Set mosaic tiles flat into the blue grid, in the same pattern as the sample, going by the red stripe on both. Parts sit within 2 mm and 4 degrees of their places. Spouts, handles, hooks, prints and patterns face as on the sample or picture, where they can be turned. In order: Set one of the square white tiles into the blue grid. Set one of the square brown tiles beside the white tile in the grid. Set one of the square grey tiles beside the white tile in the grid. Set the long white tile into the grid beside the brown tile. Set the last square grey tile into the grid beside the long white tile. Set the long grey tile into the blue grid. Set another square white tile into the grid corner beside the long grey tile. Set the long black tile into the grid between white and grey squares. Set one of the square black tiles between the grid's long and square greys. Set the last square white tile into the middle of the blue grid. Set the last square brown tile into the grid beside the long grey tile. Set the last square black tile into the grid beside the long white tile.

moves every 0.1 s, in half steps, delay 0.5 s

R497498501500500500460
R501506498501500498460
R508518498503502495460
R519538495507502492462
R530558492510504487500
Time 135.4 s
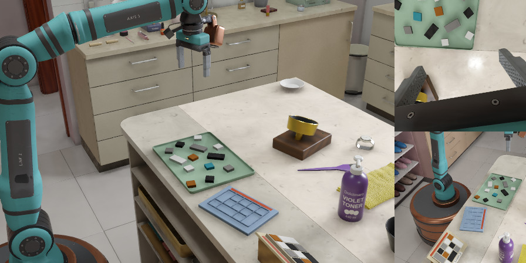C528 R493639625500600500431500573110

R541580489513506485500
R546596487516506479500
R551608488517508478500
R552614486518508476500
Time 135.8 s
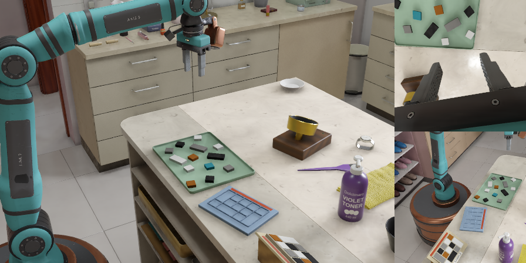C528 R494641625501600501431500573047

R551618488518508476500
R546618487518508476500
R542614487517508478500
R534608489517506478500
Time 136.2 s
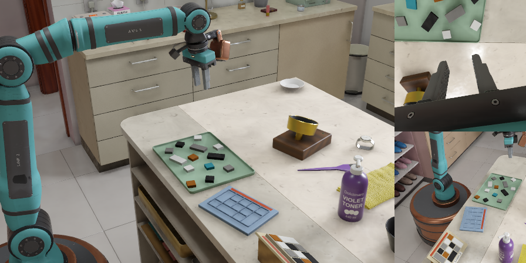C528 R501655623510599508434500575036

R526598492515506481500
R517586494514506483500
R509568496511504485500
R504552498509504489500
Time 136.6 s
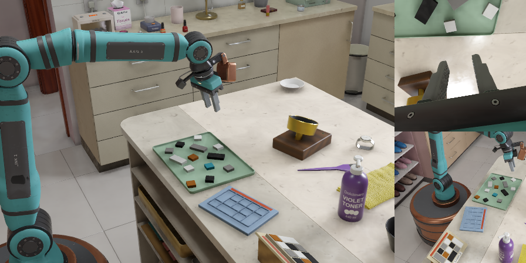C528 R509674621522596517437501578036

R501534498
hold
hold
hold
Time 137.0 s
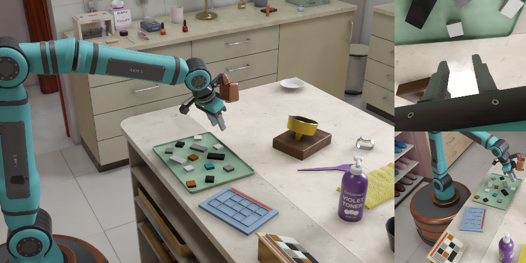C528 R514691620533591525440500580036

hold
hold
hold
R496496500
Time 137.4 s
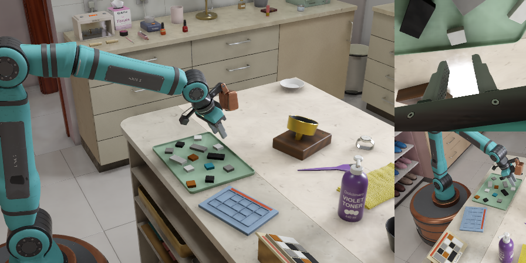C528 R515696620536589527441500581036

hold
R496494500
hold
R497496501
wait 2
R494512499
R489528499
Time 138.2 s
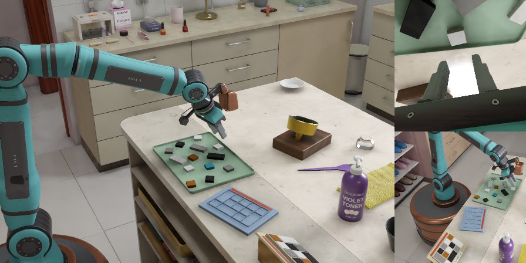C528 R514696620536589527441500581036

R489542499
R494546499
R496540500
R496530500
R497516501
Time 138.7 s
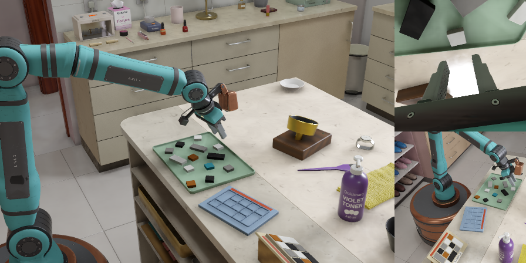C528 R514697620536589527441500581036

hold
hold
hold
hold
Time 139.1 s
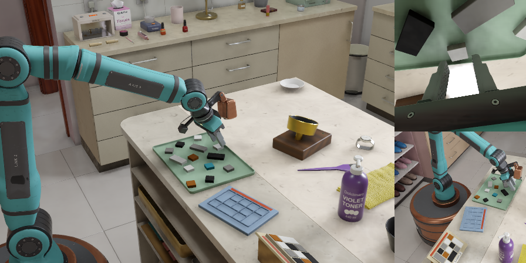C528 R513704620536589527441500581036

R498498499500500500492
hold
R498496499500500500492
R497496501500500500492
hold
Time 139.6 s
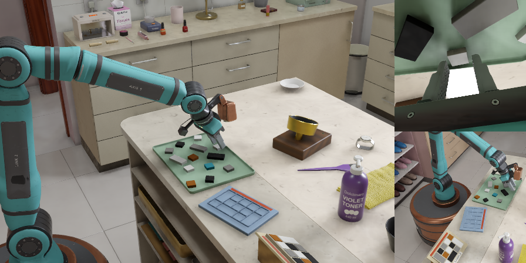C528 R513706620536589527441500581036

hold
R498492499499500497492
R497480498
R501468487500498500500
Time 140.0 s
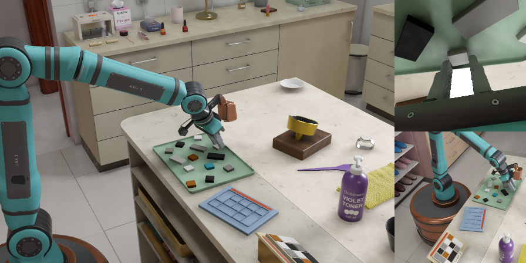C528 R513706620536589527441500581026

R504460468500498500500
R512458442500496500500
R519460419
R525466397500496500500
R529472381500494500500
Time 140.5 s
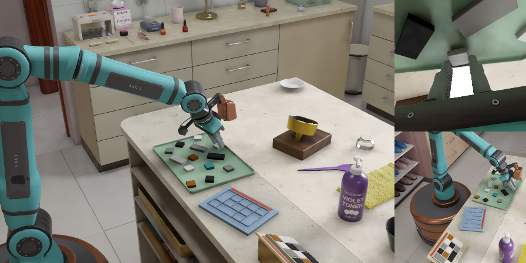C528 R513704619537589527441500581026

R531476370
R531480366498494499500
R531484361498494499500
R533486362498494499500
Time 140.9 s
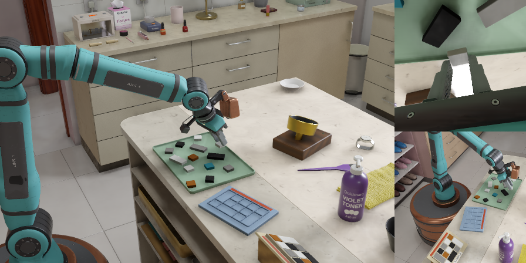C528 R516698610536589528439500579026

R533490362500494500500
R533494362500494500500
R532496359498494499500
R532500359498494499500
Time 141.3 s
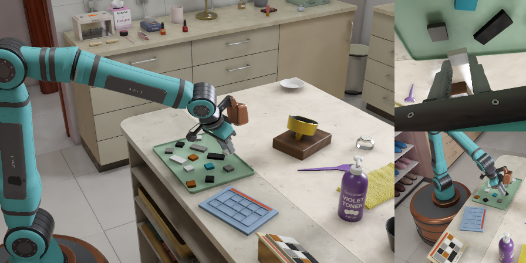C528 R521695589535589529437500577026

R531500366498494499500
R529506374500494500500
R525508388
R523512403498496499500
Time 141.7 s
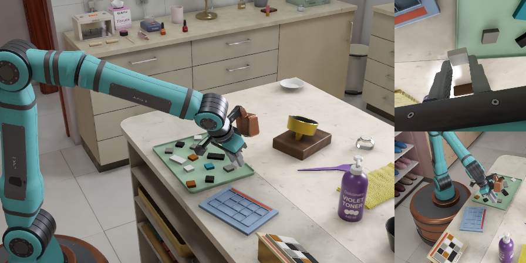C528 R527694567534589531434499575026

R517514422
R512518442498498499500
R506516465500498500500
hold
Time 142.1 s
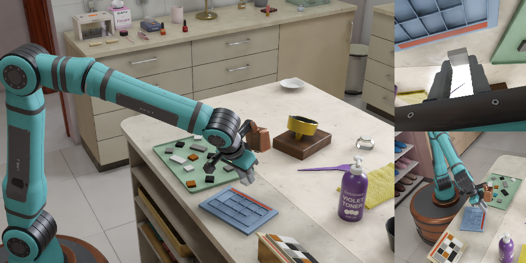C528 R532695545533589532431500573026

hold
hold
hold
R495514501
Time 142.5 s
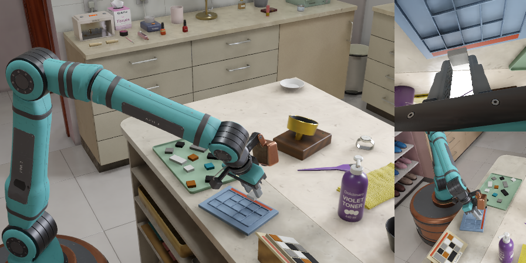C528 R535698532533589532430500571026

R495528501
R495534501
R496528502
hold
R497506501
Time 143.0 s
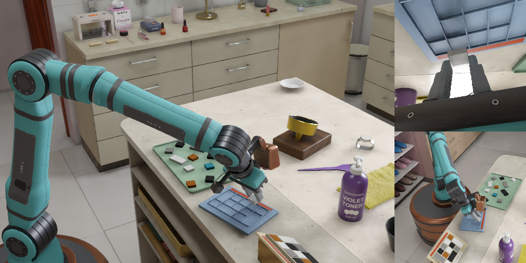C528 R536699532532589532430500571026

hold
hold
R498498499500500500510
R498498499498500499509
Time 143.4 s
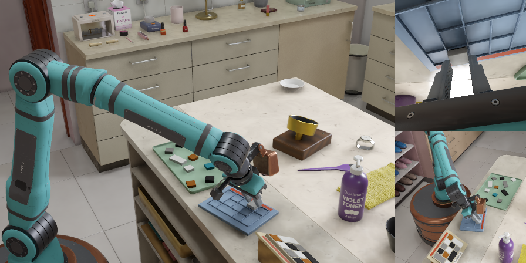C528 R535704532532589532430500571026

hold
R497496501
R497490501
R497480501500502500500
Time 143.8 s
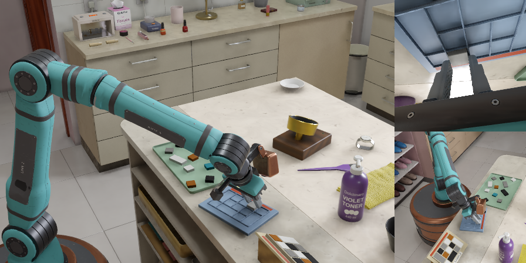C528 R535704532532589532430500571027

R487466506500508500500
R474456517500514500500
R453454530500522500500
R433460545500530500500
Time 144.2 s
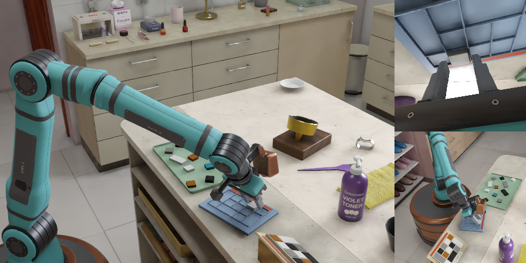C528 R535704532532589531430500571035

R414468557500536500500
R399478567499540502500
R390486575499544502500
R385494577499546502500
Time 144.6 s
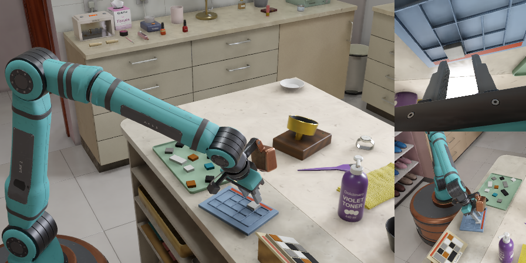C528 R533700533534589530433500574035

R386500575500544500500
R393506570500542500500
R404512563500538500500
R419518553500532500500
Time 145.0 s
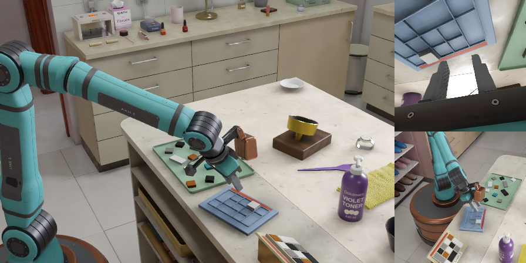C528 R520695543539590522449500586035

R435522541500526500500
R454524529502520501500
R471520518502514501500
R483512509
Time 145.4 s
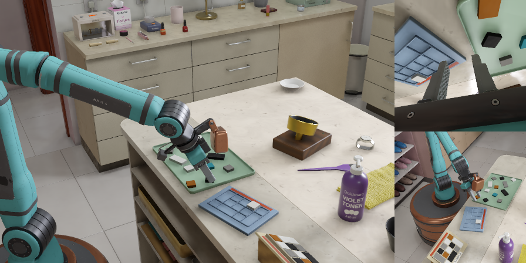C528 R502696555543590512472500596035

hold
hold
hold
hold
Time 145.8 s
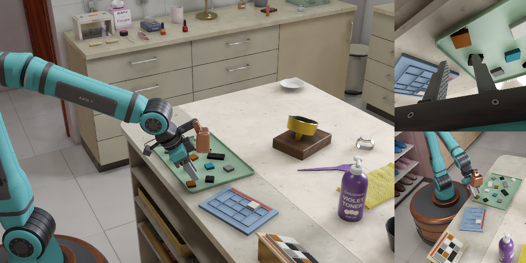C528 R492700561544590505488500599035

R497500501500498500500
R496504502500494500500
R496510502500490500500
R498516503500488500500
R498516503500488500500
R497514501500490500500
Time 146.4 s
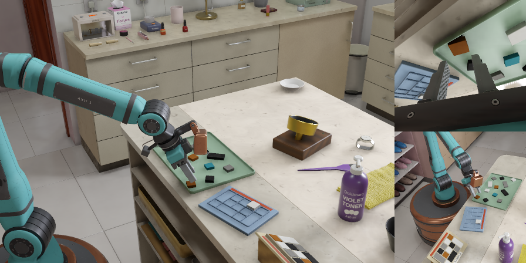C528 R491701562544590505489500599035

R497514501
R498514499
R498512499
hold
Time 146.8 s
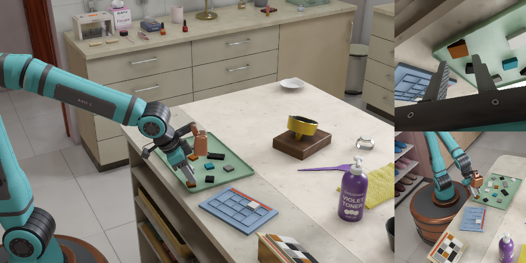C528 R491703563543590508483500599035

hold
hold
hold
R497496501498500499492
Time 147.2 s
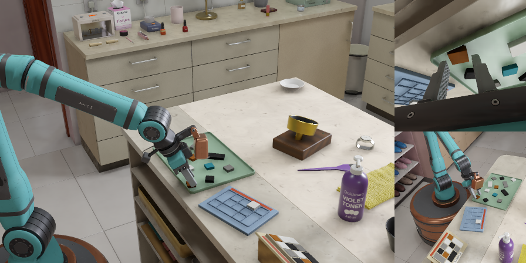C528 R491706563543590509480500598035

hold
R497496501500500500492
R498498499500500500492
R498498499
R498498499500500500492
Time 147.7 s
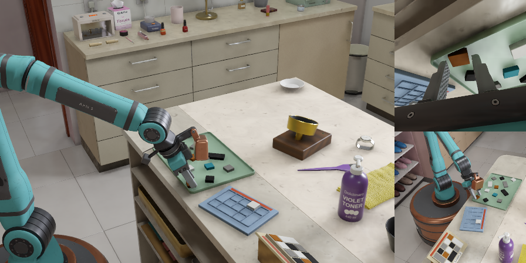C528 R491706563543590509480500598031

R498492499
R498480499500502500500
R505468496500508500500
R515460486500516500500
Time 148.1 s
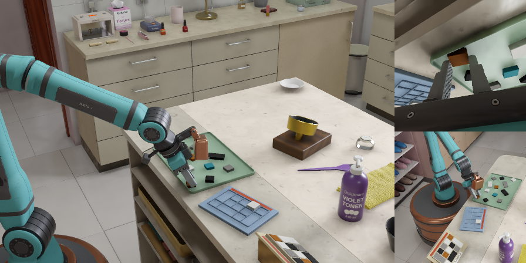C528 R491706563543590508480500598026

R533460475500524500500
R550462462500532500500
R566468450500538500500
R577472438498544499500
R584478433498546499500
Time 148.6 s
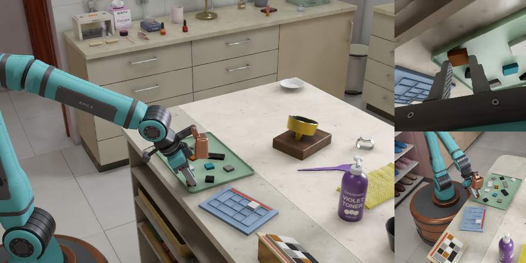C528 R491704562543590508482500598026

R588482431499548497500
R589488429499548497500
R589492429498550499500
R589496429498550499500
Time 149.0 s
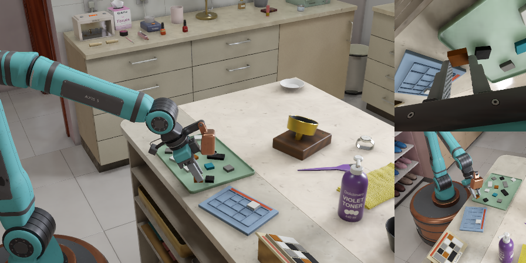C528 R498698557543590501497500600026

R589498429498550499500
R587502432498548499500
R581506436498544499500
R571510444498540499500
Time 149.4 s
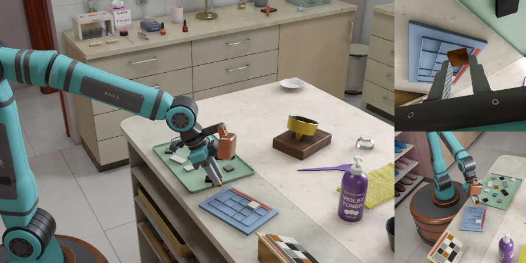C528 R512696546542590490524500597026

R560514451499536497500
R547516462499530497500
R531518474500522500500
R518516485500514500500
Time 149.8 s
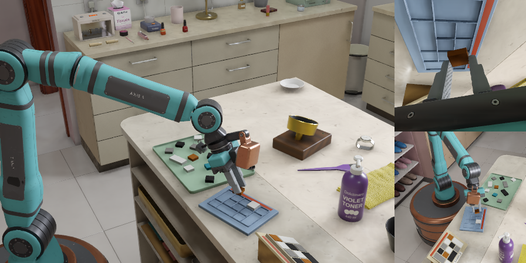C528 R527696535538590478549500587026

R507508492
hold
hold
R498498499
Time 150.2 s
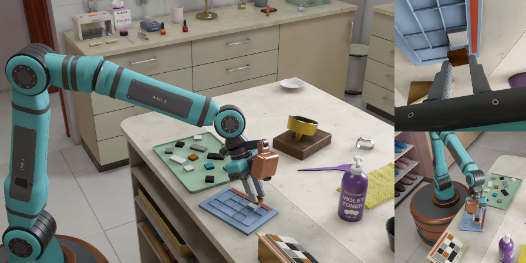C528 R538698526533590471567500575026

hold
R498500499
R498508499
R498518499
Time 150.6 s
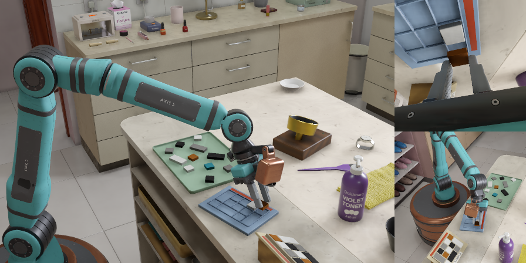C528 R541701525531590469571500570026

R498522499
R497520501
R497512501
hold
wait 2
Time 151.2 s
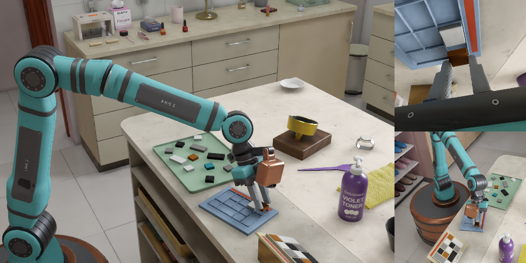C528 R541702524531590469571500570026

R498500499500500500510
R498500499500500500509
hold
hold
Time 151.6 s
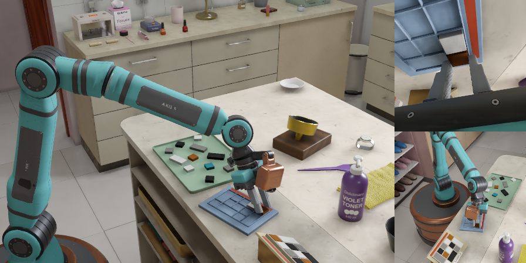C528 R541705524531590469571500570026

R496490500
R496480502
R494468510500502500500
R488458525500504500500
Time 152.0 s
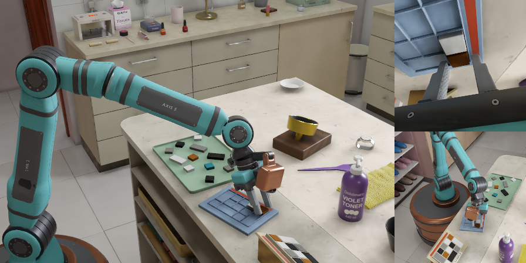C528 R541705524531590469571500570035

R480456546500506500500
R474460570498508499500
R466468591499510497500
R460474606501512498500
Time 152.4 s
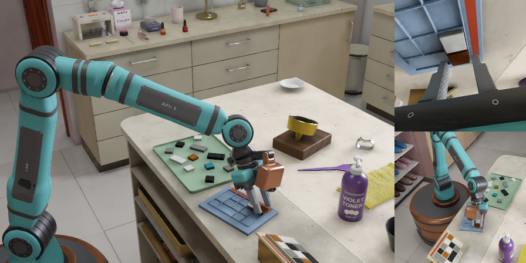C528 R541704524531590469571500570035

R456482618500512500500
R454488621500512500500
R455494624500512500500
R455498624500512500500
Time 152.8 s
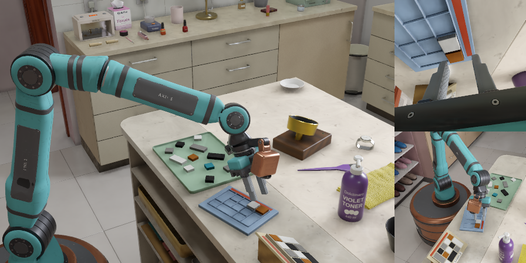C528 R538698532530590467574500568035

R455504619500512500500
R458508614500512500500
R461512600500510500500
R466516587502508501500
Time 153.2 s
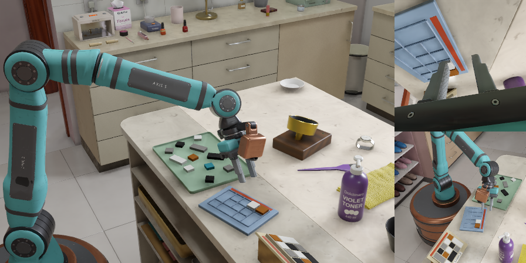C528 R531695551528589465578500563035

R473520567502508501500
R479522548
R488518530500504500500
R492510514
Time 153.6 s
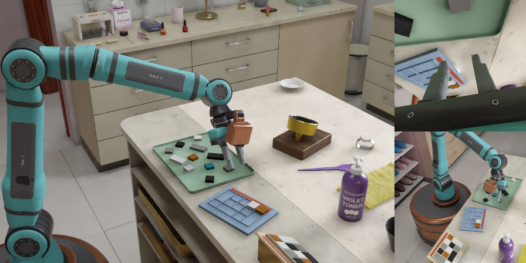C528 R525696570526589463582500557035

hold
hold
R497498501
hold
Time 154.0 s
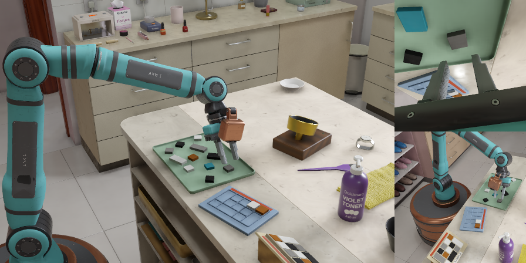C528 R521700581524589462584500554035

R497500501
R497512501
R499524502
R499528502
R499524502
R497514501
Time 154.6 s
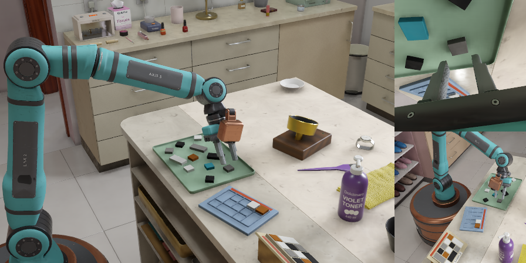C528 R520701582524589462585500553035

hold
hold
hold
hold
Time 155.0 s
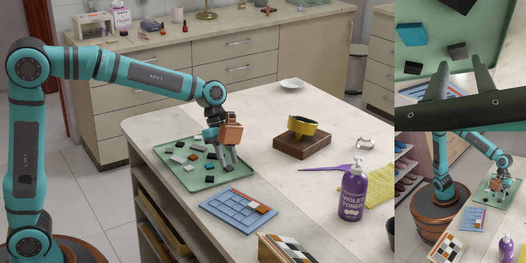C528 R520705582524589462585500553035

R498496499501500498492
hold
hold
R497498501500500500492
